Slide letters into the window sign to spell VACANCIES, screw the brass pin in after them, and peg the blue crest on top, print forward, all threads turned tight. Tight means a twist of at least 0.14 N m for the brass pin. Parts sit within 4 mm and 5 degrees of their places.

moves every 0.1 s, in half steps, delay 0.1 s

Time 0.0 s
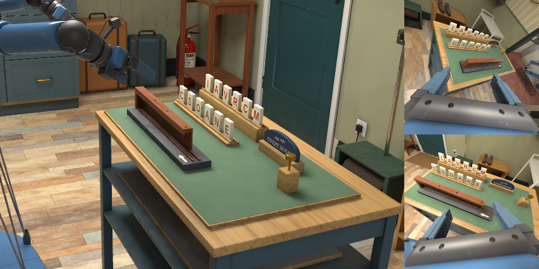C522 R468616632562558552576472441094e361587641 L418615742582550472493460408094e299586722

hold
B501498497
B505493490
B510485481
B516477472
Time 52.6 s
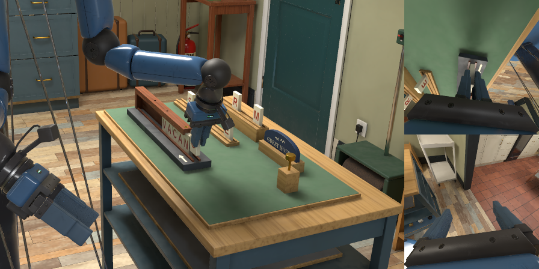C522 R464624456580558488506472404094e399596541 L507656622485593533409500458011e443595633

L500514500
L500526500
L500522500
L499512502
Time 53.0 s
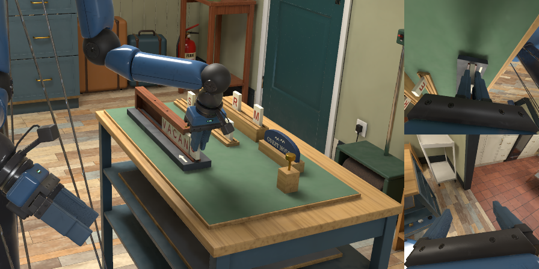C522 R464624456580558488506472404094e399596541 L507660622485593533409500458011e443595633

L496506507
L494502516
L491500521
L485500524
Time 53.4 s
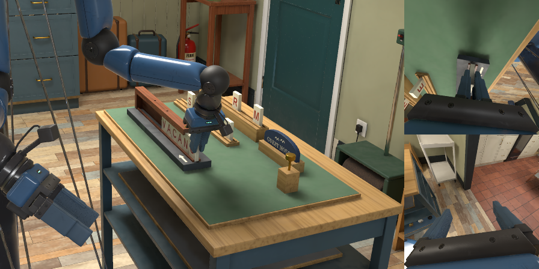C522 R464624456580558488506472404094e399596541 L506661624485593533409500458011e442595633

L482500534
L481500542500500500517
L487500528
L495500509
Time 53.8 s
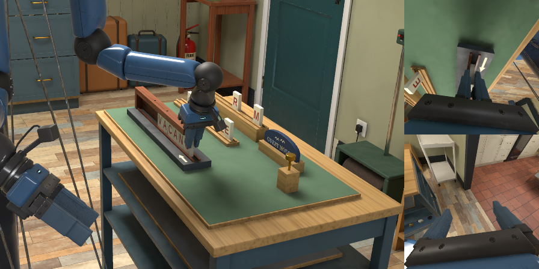C522 R464624456580558488506472404094e399596541 L503661632485593533409500458019e436596636

hold
hold
hold
L500500500
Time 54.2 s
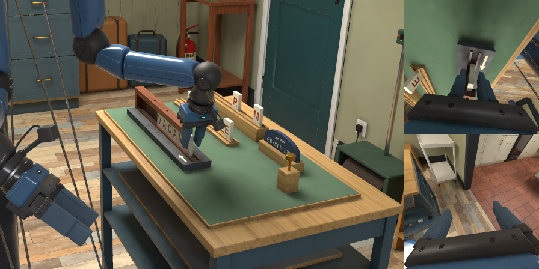C522 R464624456580558488506472404094e399596541 L503661632485593533409500458028e436596636

hold
hold
L507468495501500498503
L515438494503500497506
L535434514505500491500
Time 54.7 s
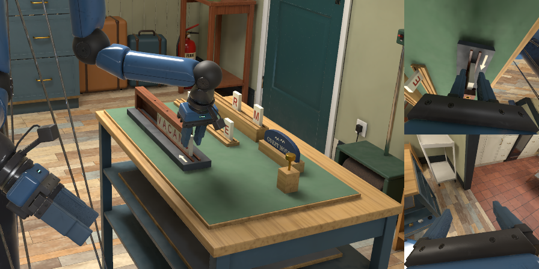C522 R464624456580558488506472404094e399596541 L504657631486593533409501458028e436596636

L555446543507500485500
L554464570506500487500
L539478589505500491500
L522490599
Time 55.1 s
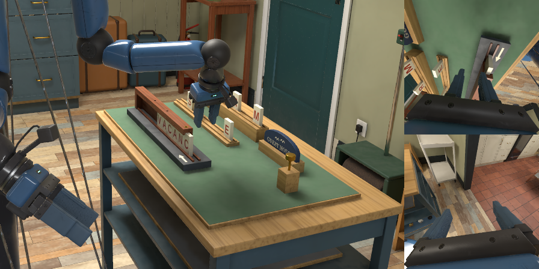C522 R464624456580558488506472404094e399596541 L514646643494593537410511458034e439596636

L513494601502500501500
L507496602
L506496600500502503500
L503498601501502506500
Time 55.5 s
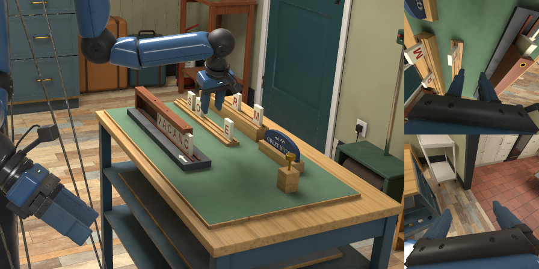C522 R464624456580558488506472404094e399596541 L517645665494593537410511458034e442595638

L503498601
L504498602500500503500
L504498602499500504500
L504496602499500504500
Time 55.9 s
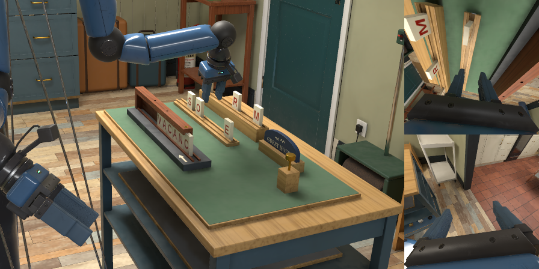C522 R464624456580558488506472404094e399596541 L518644688491593537409508458034e448594643

L504496602500500503500
L503498601500500503500
L504498599499500504500
L506498600501500506500
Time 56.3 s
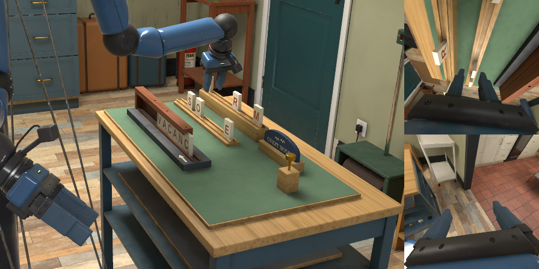C522 R464624456580558488506472404094e399596541 L519644710488593536409505458034e457591652

L506496600
L506496600500500503500
L503498601499500504500
L501502599
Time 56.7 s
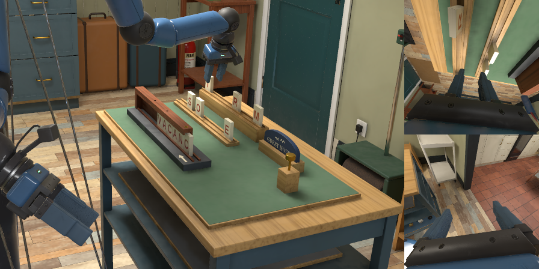C522 R464624456580558488506472404094e399596541 L520643733485592535409501458034e467584665

L501506597499500502500
L500510582
L496510564
L498506534
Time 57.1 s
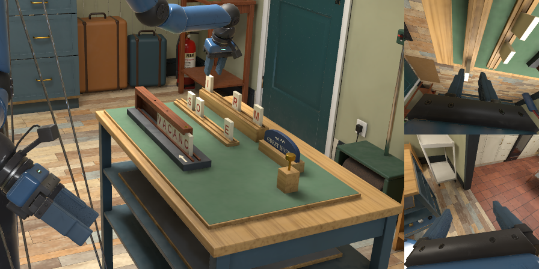C522 R464624456580558488506472404094e399596541 L520645753484592534409500458034e474574679

hold
hold
hold
L500500500
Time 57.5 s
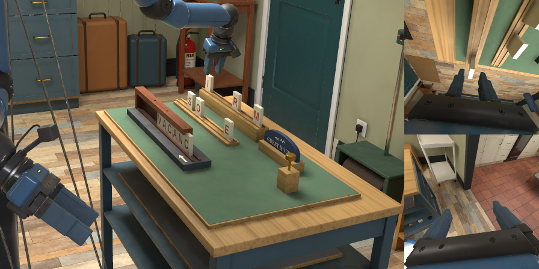C522 R464624456580558488506472404094e399596541 L520646755484592535409500458034e474573680

hold
L499512502500500500492
L499530502
L500540503502500501500
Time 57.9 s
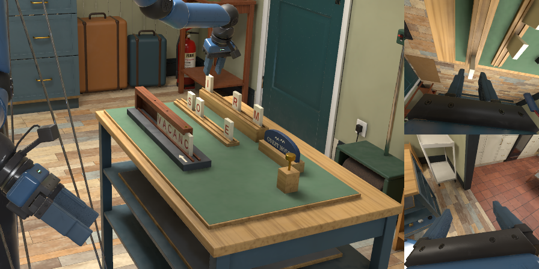C522 R464624456580558488506472404094e399596541 L520648756484592535409500458033e475572681

L502544501
L502532501
L500514500
hold
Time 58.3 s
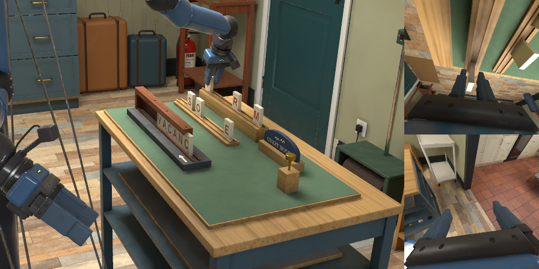C522 R464624456580558488506472404094e399596541 L520656756483592535409500458026e479568684

hold
L500498500500502500474
hold
hold
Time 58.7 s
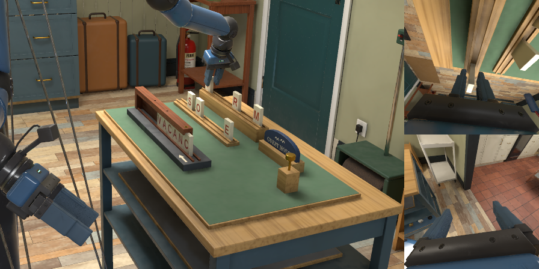C522 R464624456580558488506472404094e399596541 L520656756484592535409500459026e479568684

hold
hold
hold
hold
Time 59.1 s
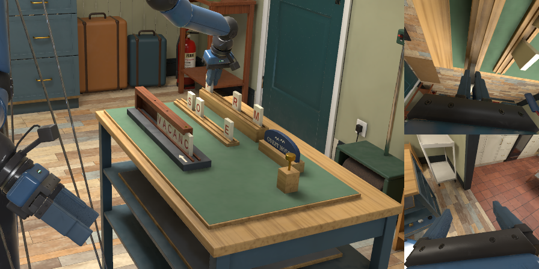C522 R464624456580558488506472404094e399596541 L520656756484592535409500459011e479568684

hold
L500466497
L498436490
L480438471
L460452454
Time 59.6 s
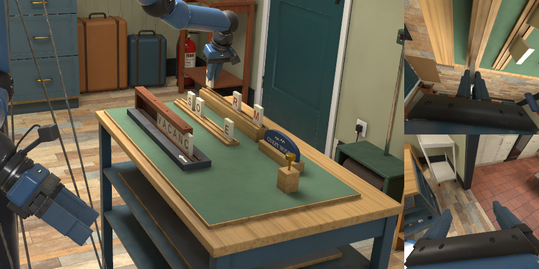C522 R464624457580558488506472404094e399596541 L519647755484592535409500459011e472576677

L456470433
L467488414
L480498401
L495502395
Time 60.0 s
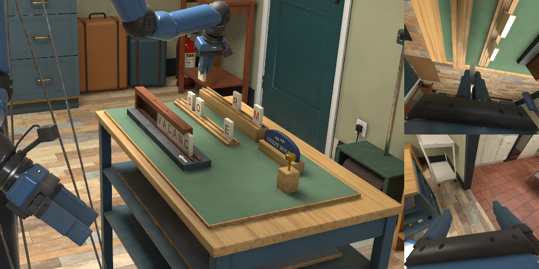C522 R464624456580558488506472404094e399596541 L511641738484592536409500459011e460588662

L505502396
L508502395
L507502394
L507502394
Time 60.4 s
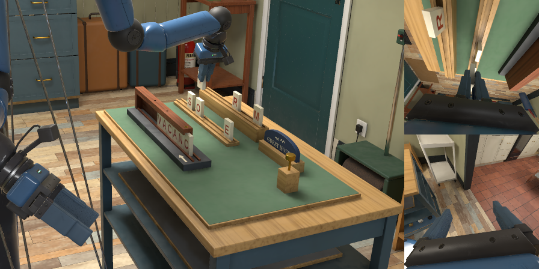C522 R464624456580558488506472404094e399596541 L512642715484592536409500459011e454592650

L509502394
L509504394
L508506395
L508506395
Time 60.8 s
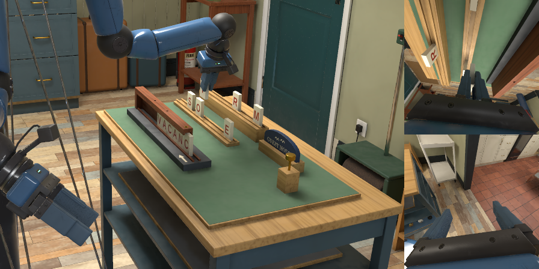C522 R464624456580558488506472404094e399596541 L514642694484592536409500459011e450594644

L509508394
L509512394
L508514395498498499500
L508514395
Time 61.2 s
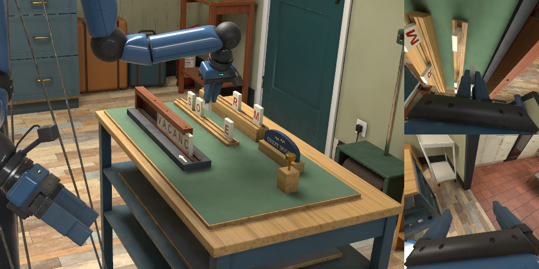C522 R464624456580558488506472404094e399596541 L516644671484592536409500459011e447595639

L511514395
L511514395
L507514394
L501516395
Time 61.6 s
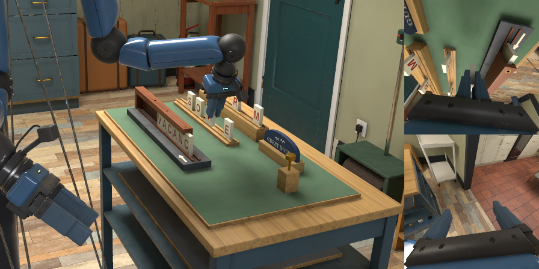C522 R464624456580558488506472404094e399596541 L518647645484592536409500458011e449594634

L483518404
L459522415
L448530437
L455538463
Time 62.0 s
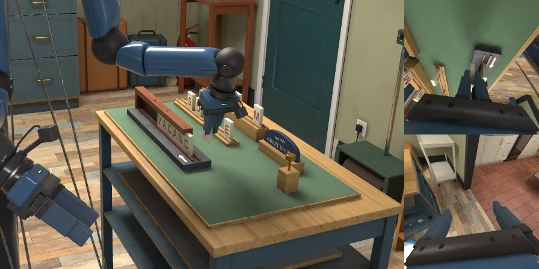C522 R464624456580558488506472404094e399596541 L512651625484592536409501458011e446595632

L470532483
L488514495
hold
hold
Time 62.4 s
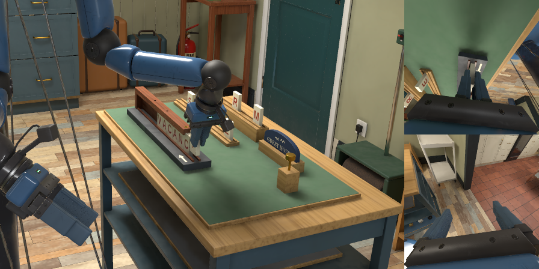C522 R464624456580558488506472404094e399596541 L507656622484592535409500458011e443595632

L500502500
L500512500
L500524500
L499520502
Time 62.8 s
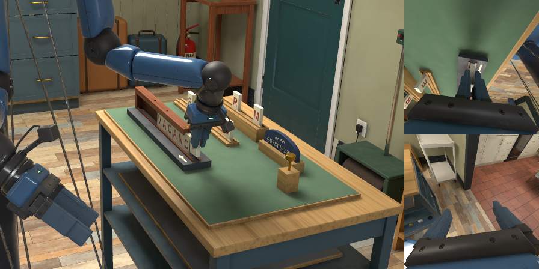C522 R464624456580558488506472404094e399596541 L507659622484592535409500458011e444595632

L499512504
L498506509
L496502515
L489500520
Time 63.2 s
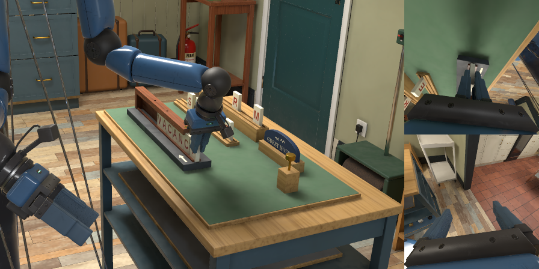C522 R464624456580558488506472404094e399596541 L507661624484592535409500458011e443595633

L485500524
L482500534
L481500542500500500517
L487500528
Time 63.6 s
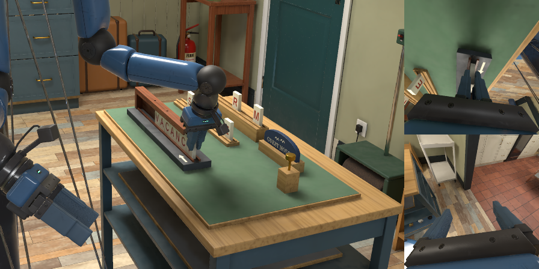C522 R464624456580558488506472404094e399596541 L504661629484592535409500458011e439596635

hold
hold
hold
hold
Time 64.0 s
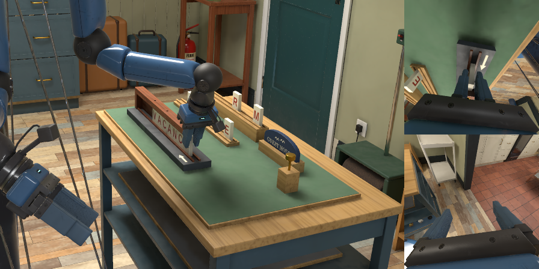C522 R464624456580558488506472404094e399596541 L502661632484592535409500458028e437596636

hold
hold
L505468497
L515438494501500498506
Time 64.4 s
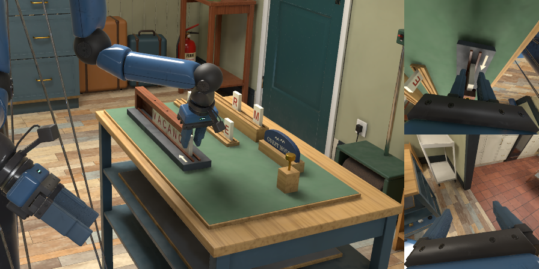C522 R464624456580558488506472404094e399596541 L503659632484592535409500458028e437596636

L537436512505500491500
L558446537507500485500
L565466559505500488500
L564486573499500494500
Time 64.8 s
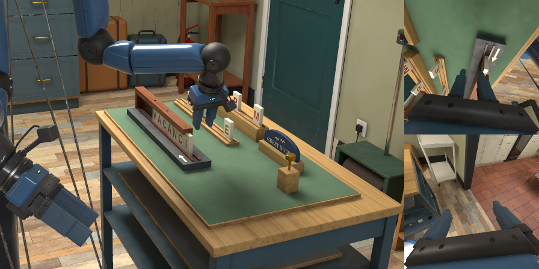C522 R464624456580558488506472404094e399596541 L514647639491592538410509458034e441595635

L562498579494500501500
L558504581493502505500
L552512582494502508500
L547520578492500509500
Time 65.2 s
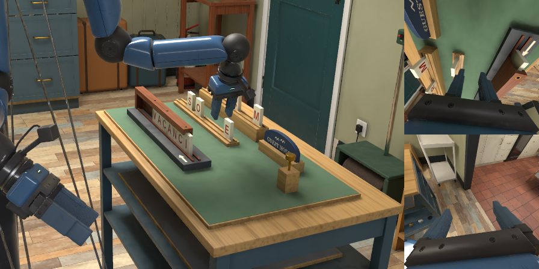C522 R464624456580558488506472404094e399596541 L527648657489593534409504458034e454593637

L536528563493500505500
L523532547
L510522526500500500500
L502506507
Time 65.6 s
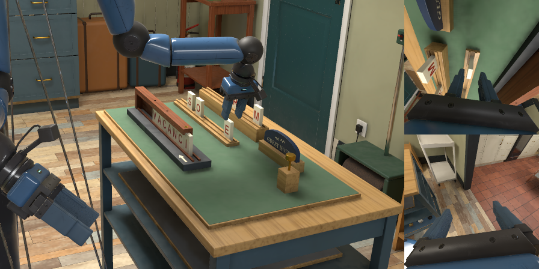C522 R464624456580558488506472404094e399596541 L533654668486594531409500458034e462591641

hold
hold
L500520500500502500492
L502540501
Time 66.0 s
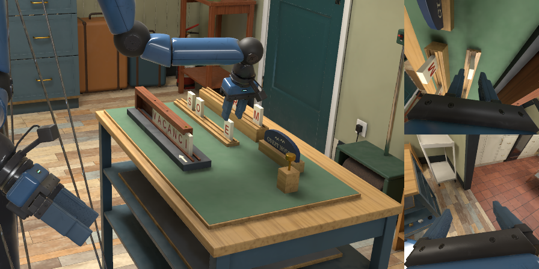C522 R464624456580558488506472404094e399596541 L533654668486594531409500458034e462591641

L502544501
L500538500
L500522500
hold
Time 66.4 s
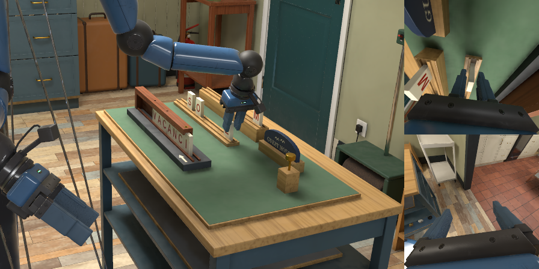C522 R464624456580558488506472404094e399596541 L533664668486594531409500459026e464590641

hold
L498500499500500500474
hold
hold
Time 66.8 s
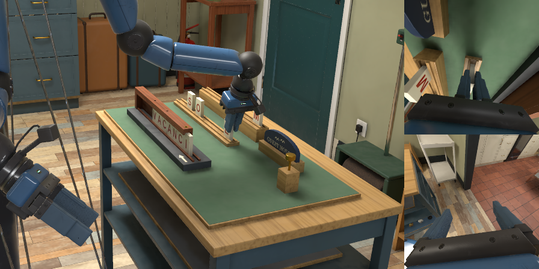C522 R464624456580558488506472404094e399596541 L533664668486594531409500459011e464590641

hold
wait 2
L495466491
L488438477
L467448452
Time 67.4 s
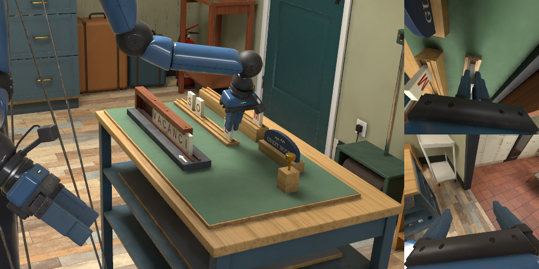C522 R464624456580558488506472404094e399596541 L532659667486594531409500459011e461591640

L446470427
L451480408
L466484400
L475488394
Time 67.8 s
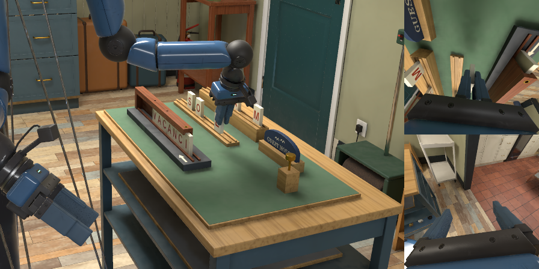C522 R464624456580558488506472404094e399596541 L523652650487594531409501459011e451594635

L477492396
L459500405
L442508419
L444524446
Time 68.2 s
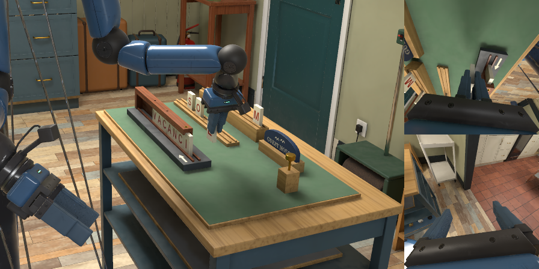C522 R464624456580558488506472404094e399596541 L517651630486594531409500459011e448594633

L454536470
L473526488
L493508496
hold
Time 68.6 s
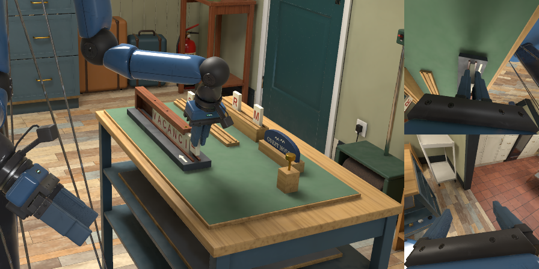C522 R464624456580558488506472404094e399596541 L507656622486594531409500459011e441595633

hold
L500512500
L500524500
L500520500
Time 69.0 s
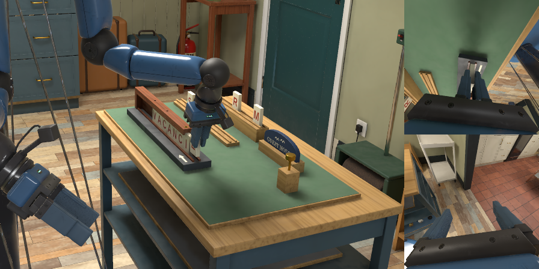C522 R464624456580558488506472404094e399596541 L507659622486594531409500459011e442595633

L500510503
L498506509
L494504516500498500500
L489500520
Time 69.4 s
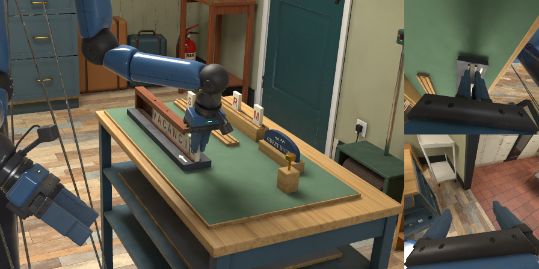C522 R464624456580558488506472404094e399596541 L507661623486594531409500458011e441595634

L485500524
L482500534
L481500542500500500517
L487500528
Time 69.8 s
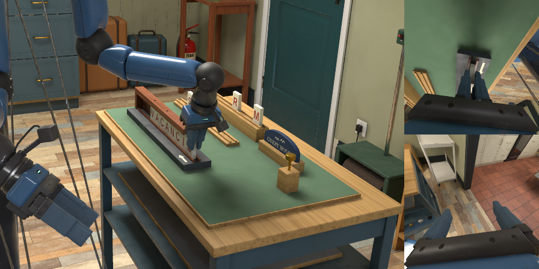C522 R464624456580558488506472404094e399596541 L504661630486594531409500458011e435596636

hold
hold
hold
L502500501
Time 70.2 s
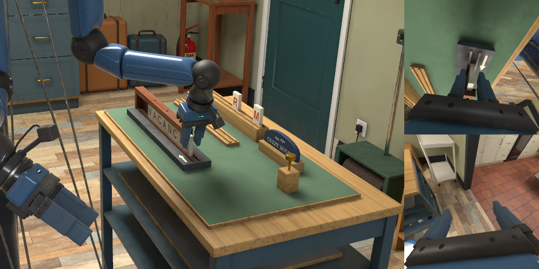C522 R464624456580558488506472404094e399596541 L502661632486594531409500458028e435596636

hold
hold
hold
L507464495501500498503
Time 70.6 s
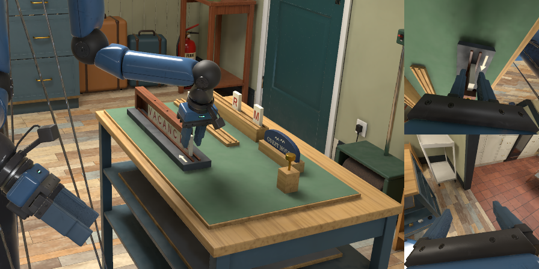C522 R464624456580558488506472404094e399596541 L503661632486594531409500458028e435596636

L518432494503500497506
L540434520505500491500
L556450554507500485500
L545468584506500487500
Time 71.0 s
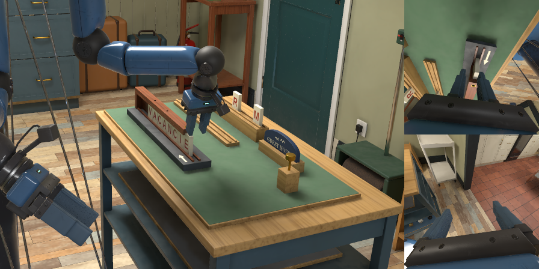C522 R464624456580558488506472404094e399596541 L507651634490594533409505458034e437596636

L523486602504500493500
L502496608501500498500
L491500609500500503500
L485504609501500506500
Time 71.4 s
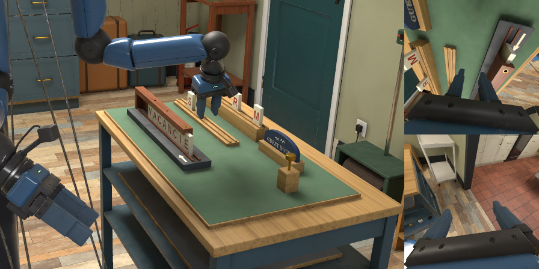C522 R464624456580558488506472404094e399596541 L513646657495594534410510458034e437596637

L484504608501500506500
L485504607499502504500
L485504609499502504500
L485504609501500506500
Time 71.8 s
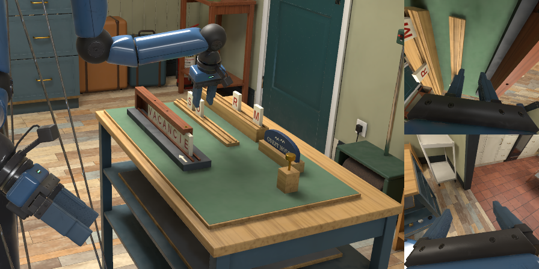C522 R464624456580558488506472404094e399596541 L510647681492594533409507458034e439596639

L484504608501500506500
L485502609501500506500
L485504609499500504500
L485512607499500504500
